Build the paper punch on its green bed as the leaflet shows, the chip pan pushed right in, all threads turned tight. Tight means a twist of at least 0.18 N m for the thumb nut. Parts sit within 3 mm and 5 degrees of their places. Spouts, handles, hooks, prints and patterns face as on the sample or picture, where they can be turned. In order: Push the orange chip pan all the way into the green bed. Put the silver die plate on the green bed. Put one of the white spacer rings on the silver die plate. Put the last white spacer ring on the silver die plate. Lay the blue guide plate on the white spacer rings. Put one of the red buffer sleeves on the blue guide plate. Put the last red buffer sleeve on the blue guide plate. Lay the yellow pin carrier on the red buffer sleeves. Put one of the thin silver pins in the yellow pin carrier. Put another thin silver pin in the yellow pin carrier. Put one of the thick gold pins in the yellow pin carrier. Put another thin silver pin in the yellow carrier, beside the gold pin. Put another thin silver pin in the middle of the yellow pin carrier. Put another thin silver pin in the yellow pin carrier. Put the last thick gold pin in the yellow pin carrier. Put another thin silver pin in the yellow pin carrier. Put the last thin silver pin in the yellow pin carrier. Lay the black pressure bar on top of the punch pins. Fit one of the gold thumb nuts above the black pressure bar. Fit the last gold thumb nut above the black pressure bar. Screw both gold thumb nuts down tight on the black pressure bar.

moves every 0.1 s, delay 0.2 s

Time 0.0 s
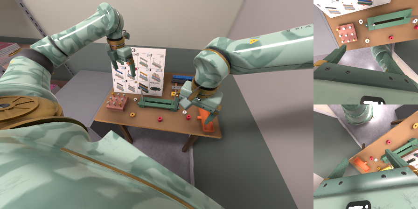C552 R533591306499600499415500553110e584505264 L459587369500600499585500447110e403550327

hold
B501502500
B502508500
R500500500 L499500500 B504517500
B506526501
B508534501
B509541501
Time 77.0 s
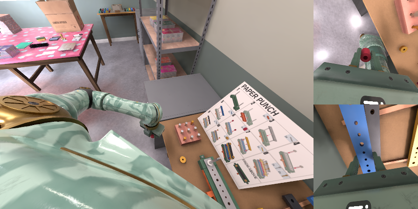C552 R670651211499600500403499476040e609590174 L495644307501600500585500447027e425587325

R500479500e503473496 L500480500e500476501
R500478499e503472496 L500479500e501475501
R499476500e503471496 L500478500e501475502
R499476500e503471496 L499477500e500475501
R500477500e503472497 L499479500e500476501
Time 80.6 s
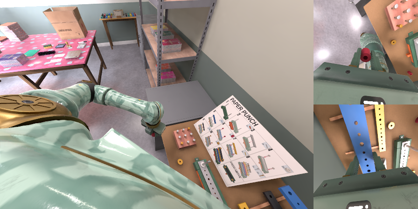C552 R640647219500600500403500477040e592599165 L497645309500600500585500447027e427582330

R446501520
R448504523
R450507526501500501500e488513510
R451509528e485518516
R453511529e484520521
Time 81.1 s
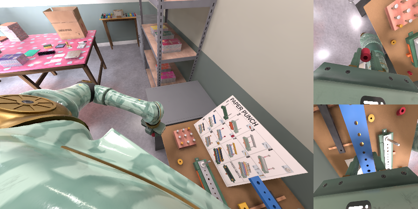C552 R612646228500600499403500477040e586601162 L497645309500600500585500447027e427582330

R455512530e483520524
R456513530e481519526
R459512528e480517525
R467509522
R478505514
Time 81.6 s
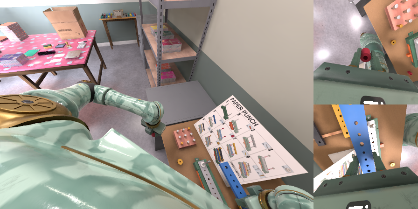C552 R590652241499600500403499477040e577611173 L497644309500600500585500447027e427582330

R489502507
hold
hold
hold
hold
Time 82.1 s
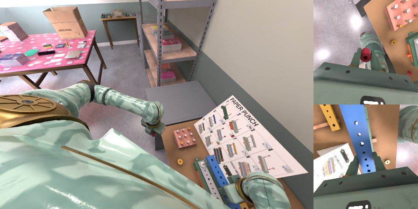C552 R578656250499600501403499477040e571615179 L497644309501600500585500447027e427582330

R500502500
R500506500499500499500
R500507500
R500506500
R500505500
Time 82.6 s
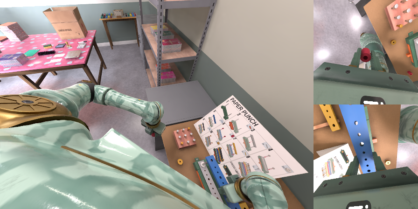C552 R578658250500600500403500477040e571615179 L497644309500600500585500447027e427582330

R499505500
R500503499
hold
hold
hold
